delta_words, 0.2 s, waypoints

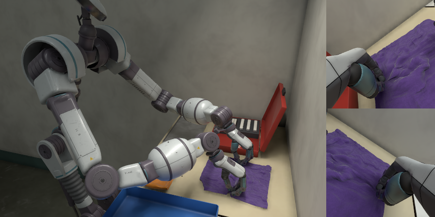R 294 783 982, 1 100 0, 93 -1 -37, 0, tips 22 53 151, 30 70 154, 6 68 153. L 385 784 1200, 1 100 -1, -91 1 41, 0, tips 22 -52 150, 30 -69 153, 6 -67 152. Base. Camera 802, 0 38 92, 100 0 0

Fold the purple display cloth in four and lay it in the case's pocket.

R up 6 tipaway 0 open 1t501511496i500490497m500498499 L up 7 tipaway 0t502491497i500508497m500501499 B499500500
